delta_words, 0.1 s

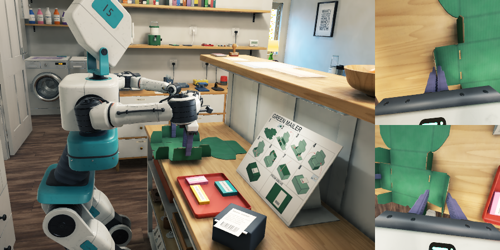R 13 528 1357, -6 96 28, 20 28 -94, 55. L -61 582 1698, 0 100 0, 21 0 -98, 2. Base. Camera 1400, 1 29 96, 100 -3 0

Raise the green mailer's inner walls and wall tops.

R down 18 away 3 tipnear 4 tipright 1 close 1 L down 1 near 1 tipaway 0 close 2 B500500500
